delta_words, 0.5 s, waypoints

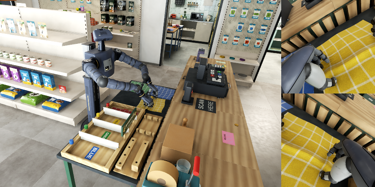R 122 908 1404, 6 98 17, 95 -1 -30, 29, tips 15 16 125, 15 77 125, 6 44 74, -10 40 66, -21 39 60. L 172 907 1566, -5 98 -18, -95 0 31, 29, tips 15 -16 125, 15 -77 126, 7 -44 74, -10 -40 66, -22 -39 59. Base. Camera 929, 3 49 87, 100 -5 0

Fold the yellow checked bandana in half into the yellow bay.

R down 10 tipaway 0 close 1t500500500i500500500m500500500r500500500l499500499 L down 10 tipaway 1 cw 1t500500500i501500500m500500500r500500500l501500500 B500500500
